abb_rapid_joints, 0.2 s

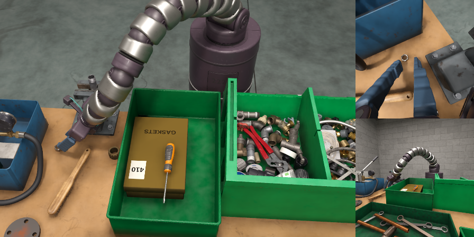R joints 33 22 3 16 -54 16 -75, 467 -565 45, -16 -58 -80, -96 27 0, 40. Torso joints 114. Camera 1275 -99 1127, -65 -5 -76, -7 100 -1
MoveAbsJ [33.1,22.2,2.7,16.1,-54.1,15.6,-74.6], vmax, fine, tool0;
g_MoveTo 40.2;
Set_torso [113.9];

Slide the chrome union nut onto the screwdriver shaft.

MoveAbsJ [33.3,22.4,2.9,15.9,-54.0,15.5,-75.7], vmax, fine, tool0;
